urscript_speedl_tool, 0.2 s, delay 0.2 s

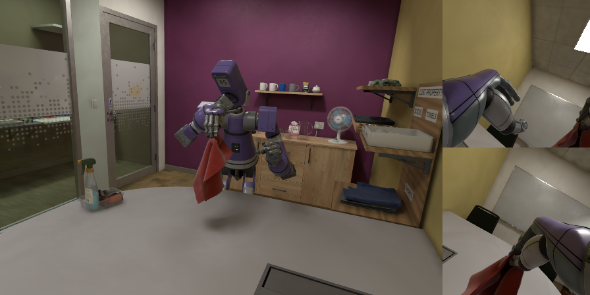R -18 194 1064, -6 86 -51, -33 -50 -80, 0, tips 14 40 125, 21 51 126, 4 51 127, -13 47 121. L 192 263 1141, -74 -5 -66, -56 59 58, 38, tips 15 -20 124, 21 -73 125, 4 -73 125, -12 -74 122. Base. Camera 617, 1 22 97, 100 -4 0

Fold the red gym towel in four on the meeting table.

speedl(in_tool([0.000, 0.000, 0.000, 0.00, 0.00, 0.00]), a=5) # right
rq_move(255) # right
set_thumb([0.000, 0.000, 0.000]) # right
set_index([0.000, 0.000, 0.000]) # right
set_middle([0.000, 0.000, 0.000]) # right
set_ring([0.000, 0.000, 0.000]) # right
speedl(in_tool([0.031, 0.058, 0.084, 0.14, -0.07, -0.22]), a=5) # left
rq_move(154) # left
set_thumb([0.000, 0.000, 0.000]) # left
set_index([0.000, 0.000, 0.000]) # left
set_middle([0.000, 0.000, 0.000]) # left
set_ring([0.000, 0.000, 0.000]) # left
set_base([0.000, 0.000, 0.00])
